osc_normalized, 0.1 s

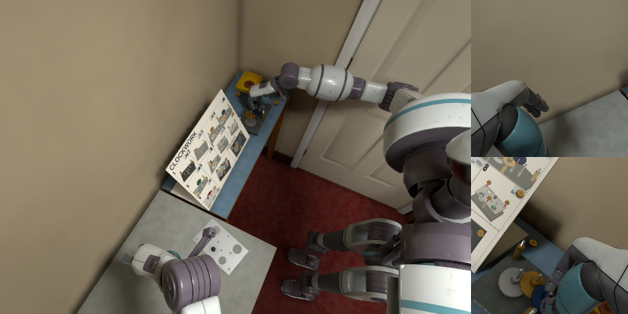R 521 -568 864, 1 2 -100, 100 -1 1, 1, tips 21 43 153, 24 73 154, 9 56 78. L 596 249 1149, 0 0 -100, -100 0 0, 119, tips 21 14 152, 30 -130 154, 6 -130 154. Base. Camera 403 280 1897, 12 -47 -88, -96 -28 2

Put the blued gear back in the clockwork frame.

[-0.001, 0.000, -0.004, 0.000, 0.000, 0.000, 1.00, 0.000, 0.000, 0.000, 0.000, 0.000, 0.000, 0.000, 0.000, 0.000, 0.000, 0.000, 0.000, 0.000, 0.000, 0.000, -1.00, 0.000, 0.000, 0.000, 0.000, 0.000, 0.000, 0.000, 0.000, 0.000, 0.000, 0.000, 0.000]
